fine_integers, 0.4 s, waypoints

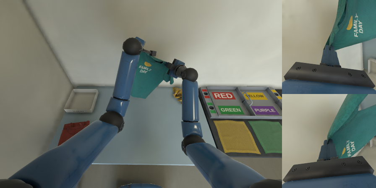R 771 -167 462, 88 30 -37, -47 42 -78, 3. L 783 10 565, 85 -11 -52, -42 45 -79, 3. Base. Head 0 50. Camera 108 0 963, 64 0 -77, 0 -100 0
77119,-16745,46161,-12144,15590,-4359,307,78285,978,56517,-10982,19273,-7553,305,0,0,0,2,8713

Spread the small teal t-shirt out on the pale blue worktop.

78209,-17892,48010,-14496,15192,-4787,593,78911,2125,53765,-13412,19219,-9296,587,14,9,2,2,8727
